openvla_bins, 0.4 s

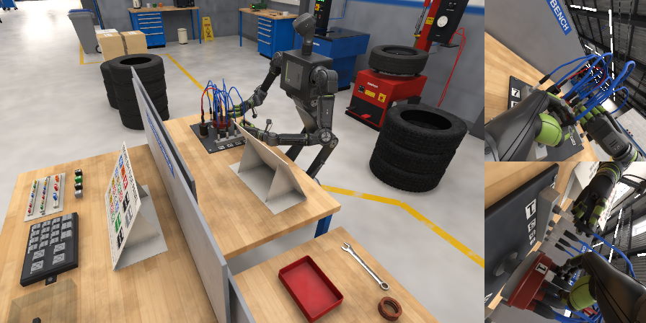R -85 -305 1658, -99 13 0, 8 57 -82, 16, tips 12 32 124, 29 63 126, 8 63 125, -10 43 56, -22 41 51. L 12 -234 1598, -29 -57 77, 96 -14 26, 8, tips 18 -34 124, 30 -56 125, 9 -59 125, -10 -43 56, -22 -42 51. Base. Camera 1708, 0 -81 -59

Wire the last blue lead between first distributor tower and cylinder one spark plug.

128 126 126 128 128 128 51 129 129 129 124 125 128 127 126 128 128 127 132 129 126 132 130 136 136 128 128 128 0 129 127 128 127 128 129 128 127 129 128 128 128 128 128 128 128 128 128
